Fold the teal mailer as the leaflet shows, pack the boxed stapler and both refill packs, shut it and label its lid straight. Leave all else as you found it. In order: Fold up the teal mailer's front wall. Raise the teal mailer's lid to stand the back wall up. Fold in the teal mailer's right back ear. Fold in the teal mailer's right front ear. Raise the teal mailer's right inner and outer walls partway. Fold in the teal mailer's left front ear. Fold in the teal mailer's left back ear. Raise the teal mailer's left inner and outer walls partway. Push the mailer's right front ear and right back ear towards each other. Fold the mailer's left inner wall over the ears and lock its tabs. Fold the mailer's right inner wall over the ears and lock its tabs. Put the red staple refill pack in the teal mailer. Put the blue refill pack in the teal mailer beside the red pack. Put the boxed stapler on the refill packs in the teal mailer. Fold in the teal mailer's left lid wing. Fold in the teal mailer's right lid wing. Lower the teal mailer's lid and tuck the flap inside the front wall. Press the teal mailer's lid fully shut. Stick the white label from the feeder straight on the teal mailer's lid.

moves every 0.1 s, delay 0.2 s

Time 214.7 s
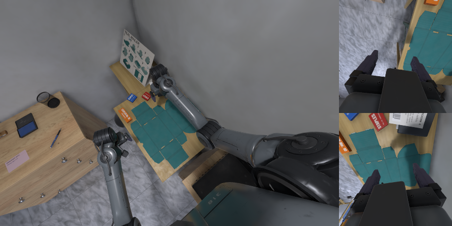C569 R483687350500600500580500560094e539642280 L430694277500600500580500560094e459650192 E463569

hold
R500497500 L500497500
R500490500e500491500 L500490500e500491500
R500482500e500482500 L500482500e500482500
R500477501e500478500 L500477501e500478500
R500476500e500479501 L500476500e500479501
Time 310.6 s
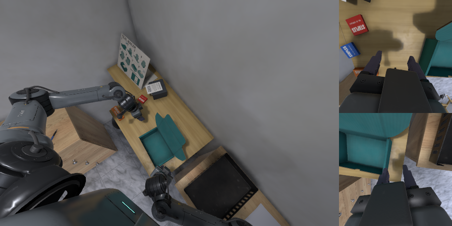C568 R491704245512596524582503443040e558645192 L448711335511599507547501412074e379609302 E535568

R499500501500499500500 L493512549497485504500
L494512548497485504505
L496511541498487503500
L496510536499489503500
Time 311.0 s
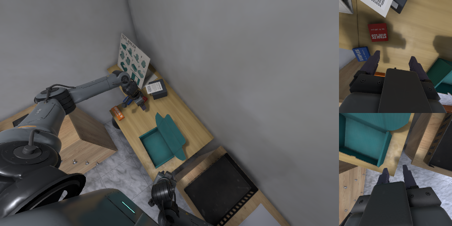C568 R492701240506597522589505455040e561646183 L446716353506600504563499422083e394615307 E535568

L495508529499491503500
L497504516500495502500
L498502505
hold
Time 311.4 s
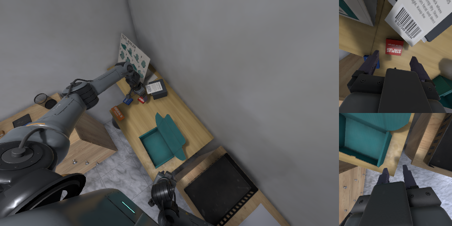C568 R492701241506597522589505455040e561646183 L444721371502600500577499436088e414616314 E535568

hold
hold
hold
R500500500
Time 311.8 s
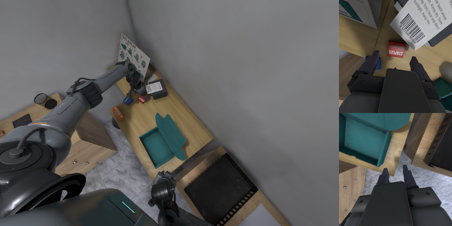C568 R492701241506597522589505455040e561646183 L444721373501600501578500438088e416616315 E535568

L500500501
L500500501
hold
hold
hold
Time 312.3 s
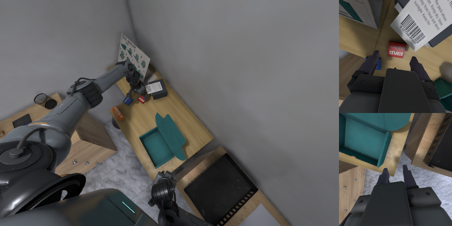C568 R492701241506597522589505455040e561646183 L444721373500600501578500438088e416616315 E535568

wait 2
L501511500500499500500
L502522501500498500500
L503525502500498500500
L502518507502499500500e543499501
L501514503501500500500e526500499
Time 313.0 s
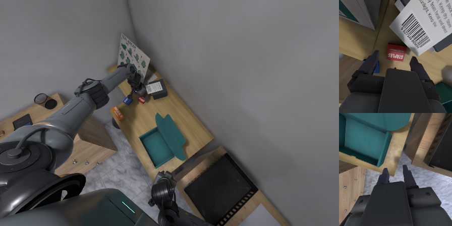C568 R492701241506597522589505455040e561646183 L444728374501600500579500439088e422617315 E535568

Re501500495 L498515496e508504496
L498513495499499501500e498508495
L499507498e496506496
L500501502500500500500
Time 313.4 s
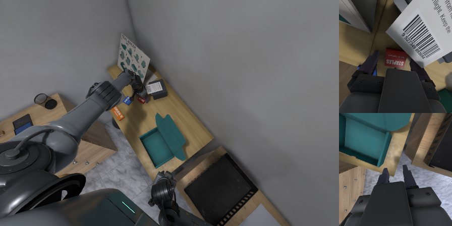C568 R492701241506597522589505455040e561646182 L445734374501600501580500440088e434617314 E535568

hold
L500500500500500500497
hold
hold
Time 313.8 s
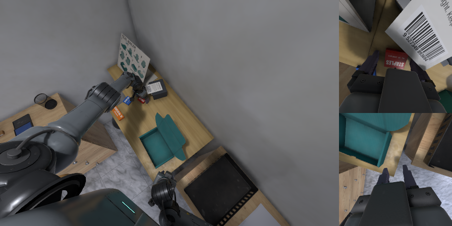C568 R492701241506597522589505455040e561646182 L445735374500600500580500440088e433618313 E535568

hold
hold
L500500500500500500497
hold
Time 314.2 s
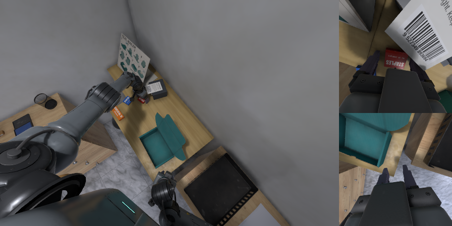C568 R492701241506597522589505455040e561646182 L445735374500600500580500440085e433618313 E535568

L500500500500500500497
hold
L500500500500500500497
hold
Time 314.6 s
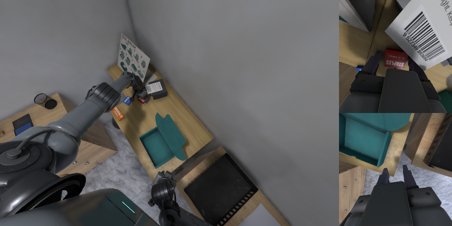C568 R492701241506597522589505455040e561646182 L445735374500600500580500440079e433618313 E535568

L500500500500500500497
hold
L500500500500500500497
hold
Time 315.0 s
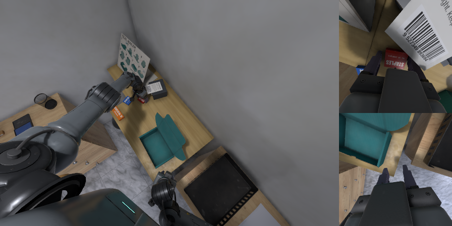C568 R492701241506597522589505455040e561646182 L445735374500600500580500440073e433618313 E535568

L500500500500500500497
hold
L500500500500500500497
hold
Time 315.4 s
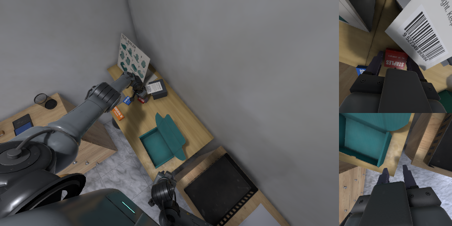C568 R492701241506597522589505455040e561646182 L445735374500600500580500440067e433618313 E535568

L500500500500500500497
hold
L500500500500500500497
hold
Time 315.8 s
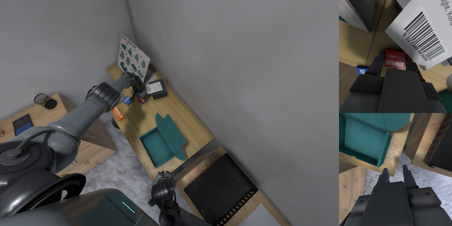C568 R492701241506597522589505455040e561646182 L445735374500600500580500440061e433618313 E535568

L500500500500500500497
hold
L500500500500500500497
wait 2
L500490502501500500497e483504497
L500481499e468506496
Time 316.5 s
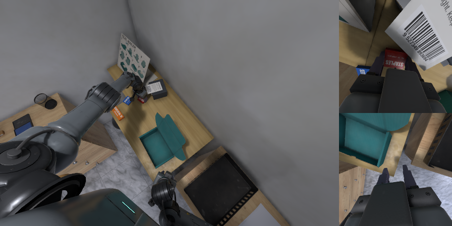C568 R492701241506597522589505455040e561646182 L445735374500600500580500440057e433618313 E535568

L499480492499500500500e464504496
L501481486498501500500
L503479478499503500500
L503478473500504500500
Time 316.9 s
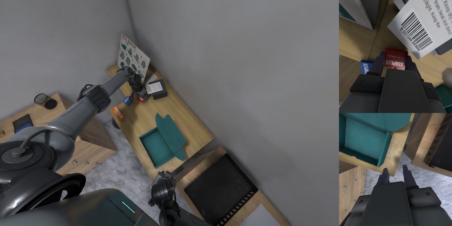C568 R492701241506597522589505455040e561646182 L445728372500600501580501440057e422620312 E535568

L503480465500506500500
L507483453500509499500
L508487443499512499500
L508488439499513500500
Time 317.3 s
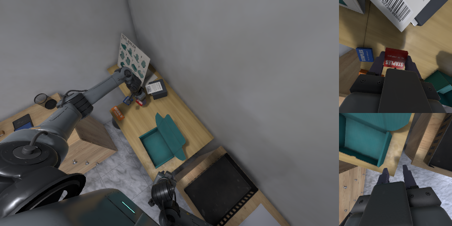C568 R492701241506597522589505455040e561646182 L446719358500600501575501434057e404623306 E535568

L509488440500513500500
L509488440500513500500
L512490441499512500500e485496492
L517493445499509500500e494496500
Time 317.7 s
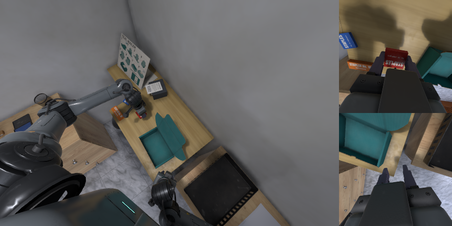C568 R492701241506597522589505455040e561646182 L450713332500600501561501421057e389623297 E535568

L523496450499505500500e504500504
L527499453e513505506
L529501455e520507508
L530501456e525507511
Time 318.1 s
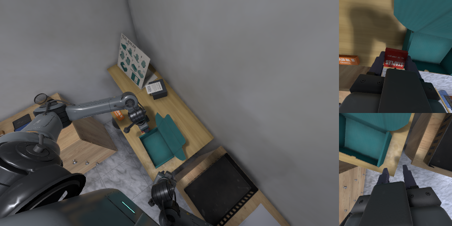C568 R492701241506597522589505455040e561646182 L458710308500600501552501414057e386622295 E535568

L530501457e530506513
L530501456e535507512
L529504458e538507511
L526510461e537510505
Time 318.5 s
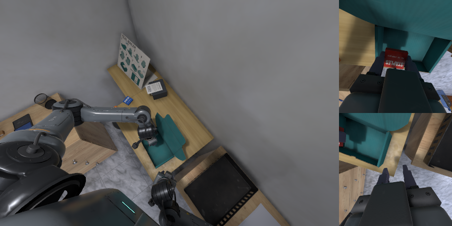C568 R492701241506597522589505455040e561646182 L471711288500600501552501414057e397625300 E535568

L520520471e526513496
L509532487
L500539498
L498537503
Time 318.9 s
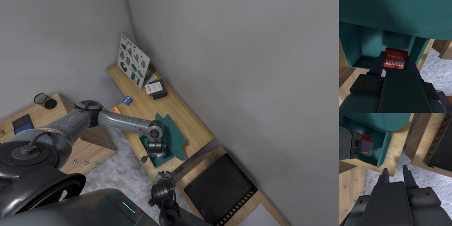C568 R493701241506597522589505455040e561646182 L481718273500600500552500414057e413630301 E535568

L498530503500501499500
L499522502
L499514501
hold
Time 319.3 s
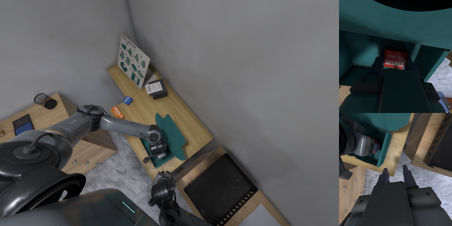C568 R492701241506597522589505455040e561646182 L480733274500600500551500414057e413633297 E535568

hold
L500500500
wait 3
L500500500500500500513
hold
hold
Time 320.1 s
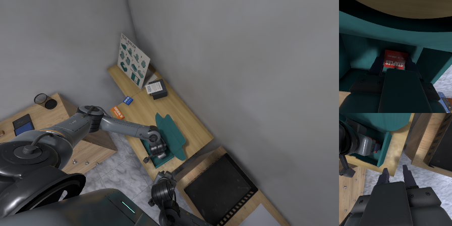C568 R492701241506597522589505455040e561646182 L480735274500600501551500414057e413633297 E535568

hold
hold
hold
L500482500
L500463500
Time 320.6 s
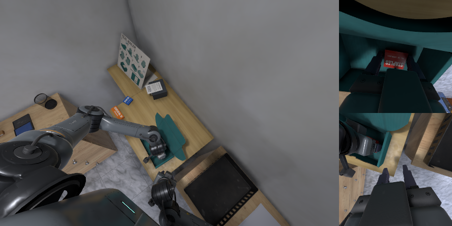C568 R492701241506597522589505455040e561646182 L480735274500600501551500414070e413633297 E535568

L497453501500500500503
L493453504e495489511
L484465519
L476479535
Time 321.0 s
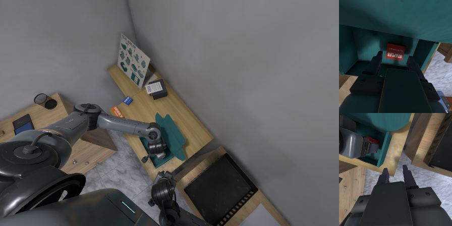C568 R492701241506597522589505455040e561646182 L480721274501600500551500414070e410631299 E535568

L470490542
L470495544
L471496544
L471496544
